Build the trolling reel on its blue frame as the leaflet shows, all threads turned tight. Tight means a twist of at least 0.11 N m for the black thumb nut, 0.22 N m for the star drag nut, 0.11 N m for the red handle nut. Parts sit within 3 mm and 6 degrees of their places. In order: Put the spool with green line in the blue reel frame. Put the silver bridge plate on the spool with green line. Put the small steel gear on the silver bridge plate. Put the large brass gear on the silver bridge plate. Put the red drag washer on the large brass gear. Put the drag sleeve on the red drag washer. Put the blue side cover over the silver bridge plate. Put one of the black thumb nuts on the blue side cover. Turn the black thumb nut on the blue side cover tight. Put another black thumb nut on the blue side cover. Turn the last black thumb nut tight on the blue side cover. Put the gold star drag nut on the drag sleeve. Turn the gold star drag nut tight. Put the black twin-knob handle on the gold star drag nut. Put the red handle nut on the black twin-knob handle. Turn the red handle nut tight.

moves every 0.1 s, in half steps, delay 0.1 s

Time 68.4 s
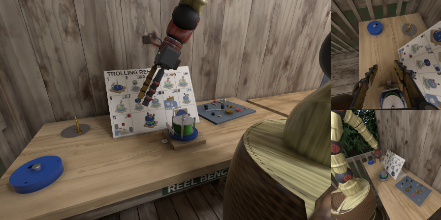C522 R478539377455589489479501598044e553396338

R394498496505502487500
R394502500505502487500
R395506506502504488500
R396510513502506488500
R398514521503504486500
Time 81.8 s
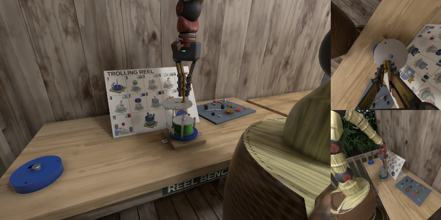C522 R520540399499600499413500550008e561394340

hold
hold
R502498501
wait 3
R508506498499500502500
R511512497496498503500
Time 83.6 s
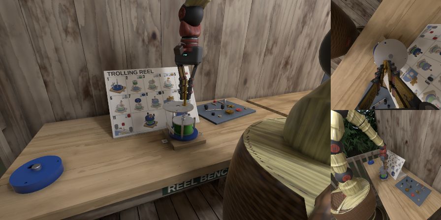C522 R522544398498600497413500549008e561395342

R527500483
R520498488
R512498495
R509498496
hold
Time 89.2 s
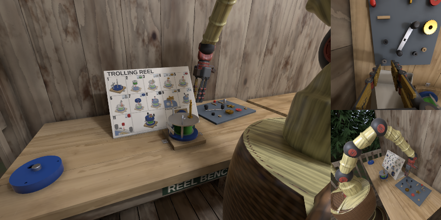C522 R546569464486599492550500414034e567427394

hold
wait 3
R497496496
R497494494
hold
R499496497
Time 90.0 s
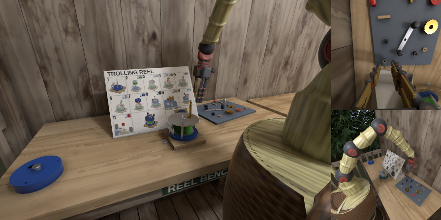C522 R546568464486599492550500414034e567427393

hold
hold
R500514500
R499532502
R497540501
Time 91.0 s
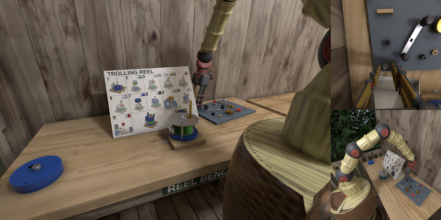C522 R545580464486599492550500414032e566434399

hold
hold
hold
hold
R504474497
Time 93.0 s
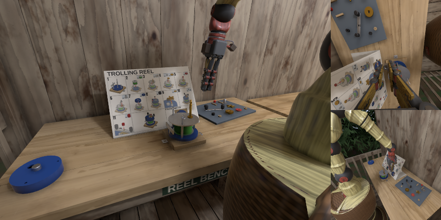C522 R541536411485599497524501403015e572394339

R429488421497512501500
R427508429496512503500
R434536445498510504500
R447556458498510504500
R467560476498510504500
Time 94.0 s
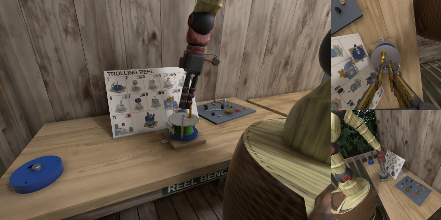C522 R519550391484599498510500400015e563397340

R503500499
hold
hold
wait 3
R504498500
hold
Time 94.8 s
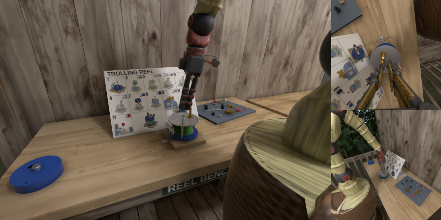C522 R519550391484599498510500400015e563397340

R504498502
hold
R503496499
R504498497
R504508497
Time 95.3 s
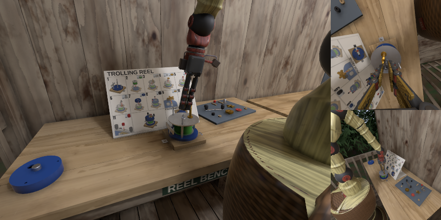C522 R519550391484599498510500400015e563397340

R503518499
R502516501
R502508501
hold
R504498497
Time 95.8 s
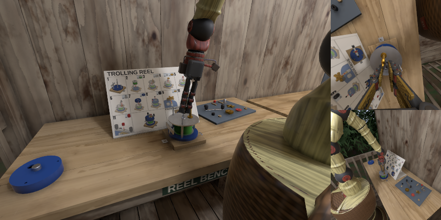C522 R519554391484599498510500400015e561399343

hold
R503498499
hold
hold
R503498499
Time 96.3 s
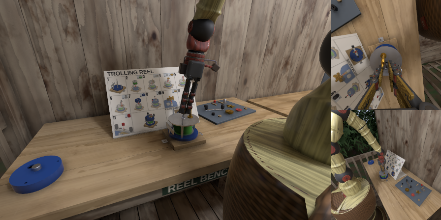C522 R519554391484599498510500400015e561399343

hold
R503502499
R503506499
R503508499
R503506499502502501500
hold
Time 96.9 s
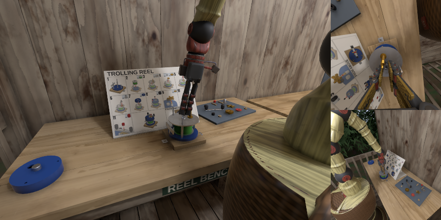C522 R519556391484599499510500400015e560400344

R503498499500500500500
R503498499
hold
hold
R503502499
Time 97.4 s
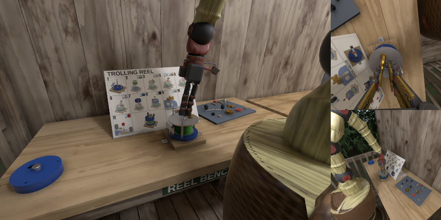C522 R519557391484599499509500400015e560400345

R503508499e490504515
R503510499e489506517
R503506499e491506513
R503502499e495504509
Re496504507
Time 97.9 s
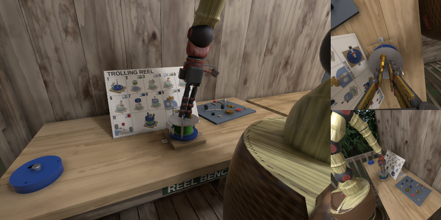C522 R519559391484599499509500400015e559401347

hold
hold
R503500499500500500512
hold
hold
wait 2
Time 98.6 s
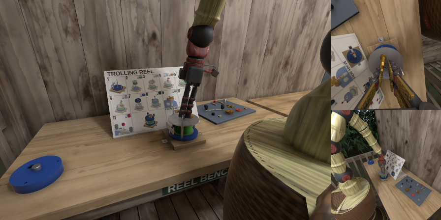C522 R519559391484599499509500400016e558401347

hold
hold
hold
R503482499
R503458499
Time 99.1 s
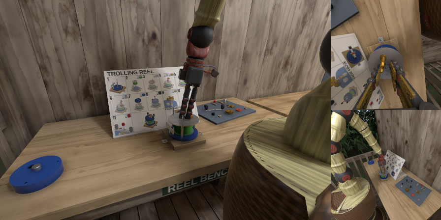C522 R519558391484599499509500400027e559400346

R503434499500500500529
R504420497
R519424512500502500500
R544440537499506497500
R567464558498510495500
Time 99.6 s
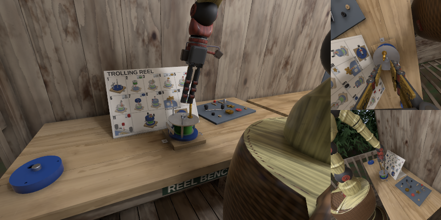C522 R523540394485599500507501400034e568393334

R579486569498512495500
R583502569500512496500
R584512567501510494500
R584518567502510492500
R583520566502512492500
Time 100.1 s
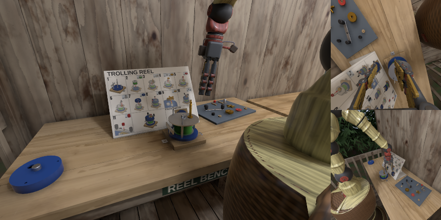C522 R545541412489599500497500400056e572395344

R583526566501512494500
R581530565501510494500
R581534565502510492500
R580536563502512492500
R578540562501512494500
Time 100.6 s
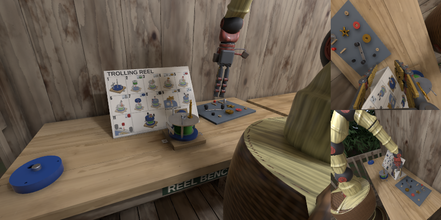C522 R567549430493600500487499401056e577402360

R575546560501510494500
R571550558501510494500
R567552553502510492500
R554550542501510494500
R540544528500508496500
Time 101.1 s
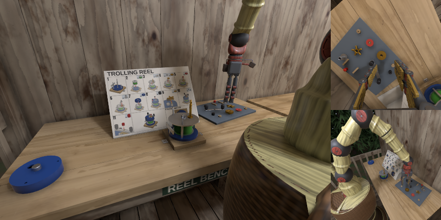C522 R585563445498600499477499403056e583413378

R525532518502506496500
R513520509
R504510500
R501502498501500498500
hold
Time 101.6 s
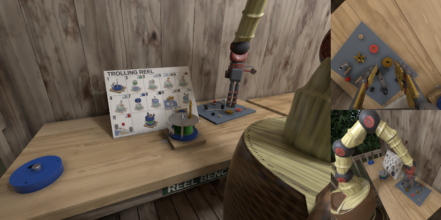C522 R589569447499600500475500403056e585417383

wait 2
R499498497
hold
R497498496
hold
R498496495
hold
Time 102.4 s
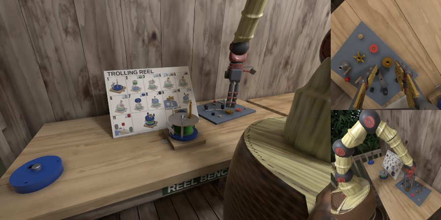C522 R588569448499600500475500403056e584417383

R499496497
R499498497
R502510492
R503522486
R502530488
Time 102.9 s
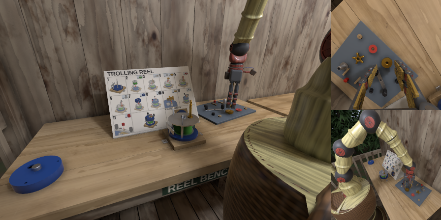C522 R588572446499600500475500403056e585419384

R501532494501500498471
R499526497
R499518497
R500508496
hold
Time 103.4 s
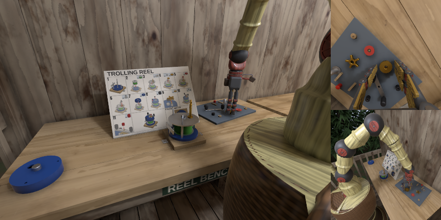C522 R589579446500600500475500403054e585422387

hold
hold
hold
hold
R499474497
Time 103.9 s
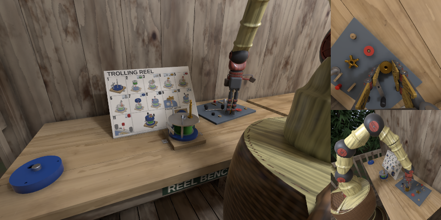C522 R589579446500600500475500403038e585422387

R494448494500498500500
R482422483500492500500
R465410468500488500500
R450410458500486500500
R440420448499486502500
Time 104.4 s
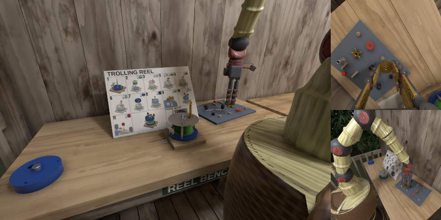C522 R582560440501600501482501402038e581410372

R433432442497486501500
R428440439497486501500
R425446436499486502500
R423450432499486502500
R420458428499486502500
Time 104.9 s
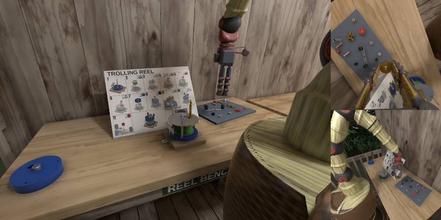C522 R562544424501600501495501400038e574399352

R419464430497486501500
R418470429497486501500
R418474429498486504500
R419480427498486504500
R420486428496486503500
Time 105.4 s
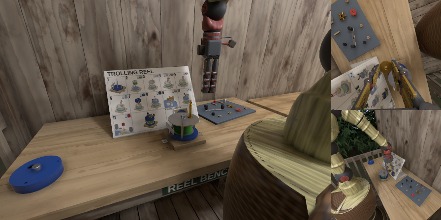C522 R540537405501600501508501400038e570394337

R429496437497488501500
R441504448499490502500
R461508463498492504500
R480510478498494504500
R494506490
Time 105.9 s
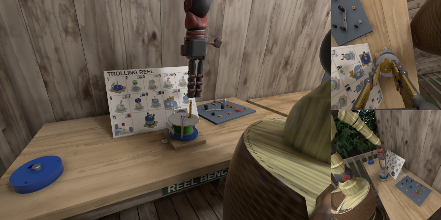C522 R526539393500600501517501401038e566394333

R499500497
hold
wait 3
R504496500
R505496503
hold
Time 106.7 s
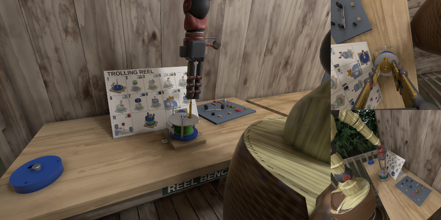C522 R525539393500600500517500402038e566394333

hold
hold
R503512499
R504526497
R503530499
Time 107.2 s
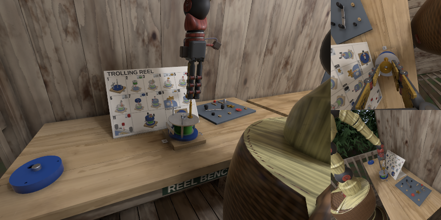C522 R526541394500600500517500402038e565395336

R503522499
R503516499
R504512497
hold
hold
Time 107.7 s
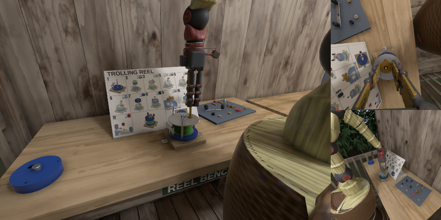C522 R525547393500600500517500402038e563397339

hold
R503516499
R503536499
R504546500
R504542502
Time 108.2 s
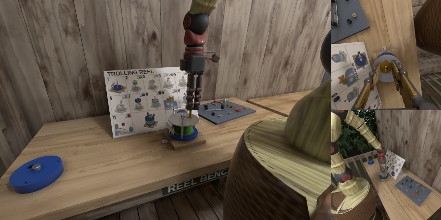C522 R526553393500600500517500402038e559399344

R503532499
R504520497
R504506497
hold
hold
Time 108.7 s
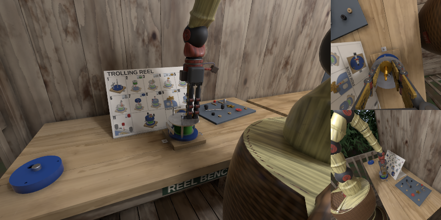C522 R526560393500600501517501402038e557402347

R503500499500500500511
hold
hold
hold
hold
hold
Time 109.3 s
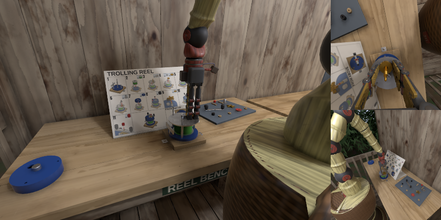C522 R526560394500600500517500402049e557402347

R503492499
R503470499
R503446499
R503426499
R505416503
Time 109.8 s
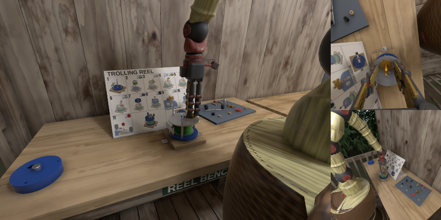C522 R526552393500600501517501402049e562398340

R525422520
R550436538
R568464554
R582490564
R586508568
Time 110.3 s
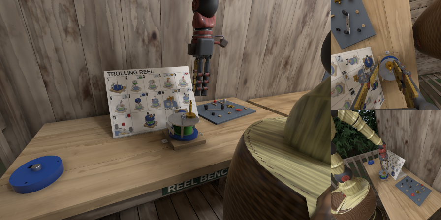C522 R537537402499600500517501402049e570394336

R585516566
R583520565
R584522563
R584526563
R584528563
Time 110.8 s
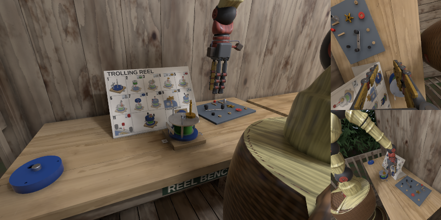C522 R559542419499600500517500402049e574398350

R583532562
R583532562
R582534559
R582536559
R580538558
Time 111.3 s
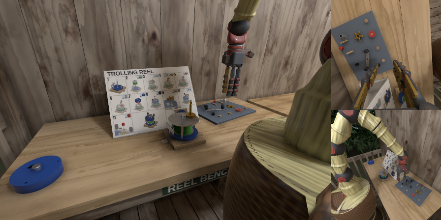C522 R582551436499600499518499402049e582406367

R577540559
R572542556
R567542549
R553538537
R538532527
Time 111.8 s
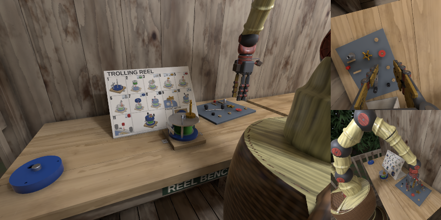C522 R601563451499600499517499402049e592417382

R522522514
R509514505
R503506499
R501502498
R501498498501500498500
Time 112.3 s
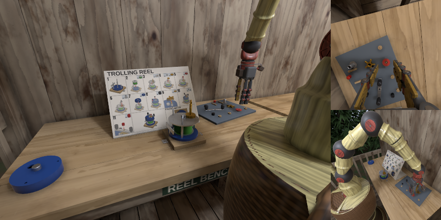C522 R605568455499600500517500402049e593421385

hold
hold
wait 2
R497496496
R497496494
hold
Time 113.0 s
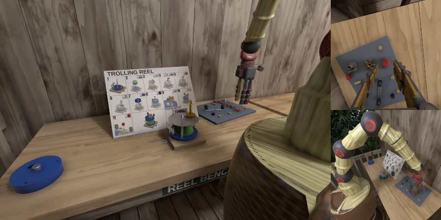C522 R605568454500600500517500402049e593421385

hold
hold
R499514497
R498532495
R498540495
R499536497500500500470
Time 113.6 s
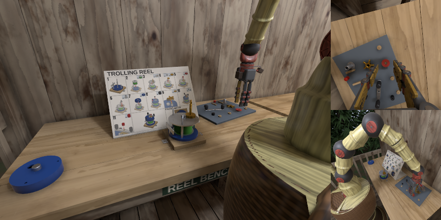C522 R605573454500600500517500402049e593424388

R499528497
R499520497
R499508497
hold
hold
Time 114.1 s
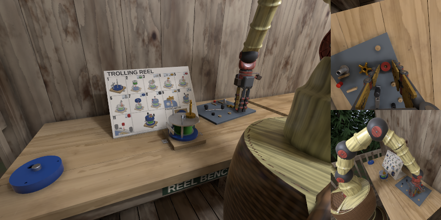C522 R605579454500600500517500402031e594427390

hold
hold
hold
R500474496
R495450493
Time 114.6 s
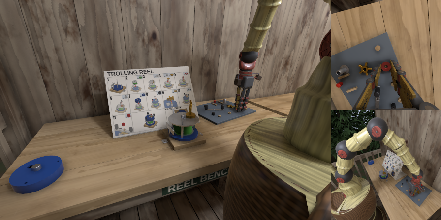C522 R605579454500600499517500402030e594426389

R480428483
R461422468
R445424455
R435432447
R431442443
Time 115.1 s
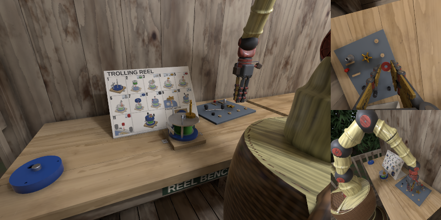C522 R596560447501600501517501402030e586412374

R427448441
R425454440
R422456438
R421458435
R421460435
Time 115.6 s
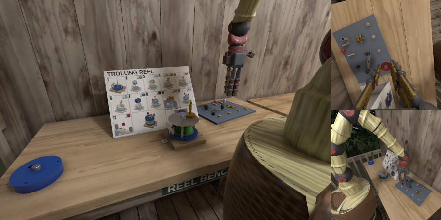C522 R575548431501600501517501402030e577402357

R421464435
R421466435
R419470435
R419472435
R419474435
